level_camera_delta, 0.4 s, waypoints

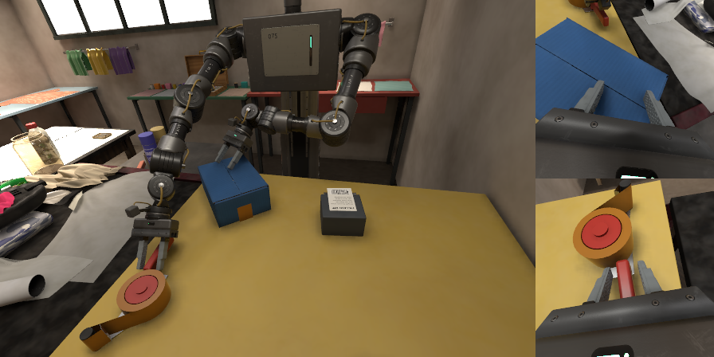R -357 529 432, -10 67 -74, -99 0 13, 45. L -198 446 815, -55 63 -54, -70 0 72, 70. Base. Camera 1366, -4 54 84, 100 8 0

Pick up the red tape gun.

R499507499500500500500 L500506499501500499500 B500500500
